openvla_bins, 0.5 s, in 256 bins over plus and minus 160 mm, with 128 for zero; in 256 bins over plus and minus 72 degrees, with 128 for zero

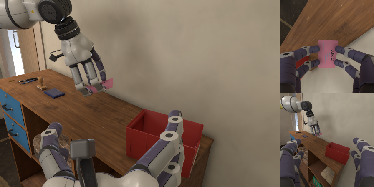R -46 87 405, 0 -34 94, 99 -11 -3, 202, tips 29 -117 235, 29 116 235, -29 116 235, -29 -116 235. L -184 -32 897, 30 76 57, -10 -57 81, 54, tips 29 40 219, 29 -40 219, -29 -41 219, -29 41 220. Camera 1472, 5 -91 -41

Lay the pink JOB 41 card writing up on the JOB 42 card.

128 128 128 128 128 128 255 128 128 128 128 128 128 128 128 128 128 128 128 200 137 69 125 103 104 65 128 128 128 128 128 128 128 128 128 128 128 128
